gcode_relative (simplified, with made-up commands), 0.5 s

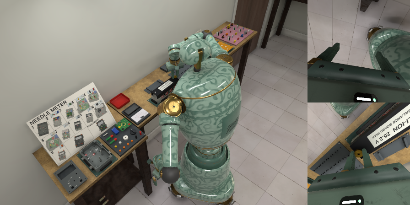R 406 -136 897, -1 -1 -100, 44 90 -1, 22. L 109 340 497, 0 0 -100, 1 -100 0, 110. Base. Camera -459 844 1983, 53 -46 -71, -71 -70 -7

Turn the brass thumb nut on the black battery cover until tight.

T1 G91 G1 X-1.3 Y-0.8 Z-0.2 A0.3 B-0.7 C-64.0 S0.0
